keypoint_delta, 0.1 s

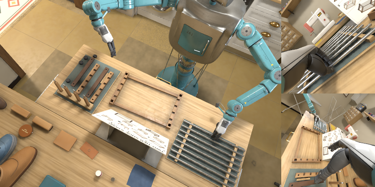R -129 918 717, 0 100 0, 53 0 -85, 96, tips 15 -12 123, 21 106 124, 4 106 125. L 521 1238 313, -13 96 -25, 43 28 86, 9, tips 15 -34 125, 21 -58 127, 4 -58 126. Base. Camera 1271, 5 90 43, 100 -5 0

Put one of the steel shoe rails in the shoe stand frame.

R500500500t500500500 L500500501496498492504504507t501493497i499505497m500502498 B500500500
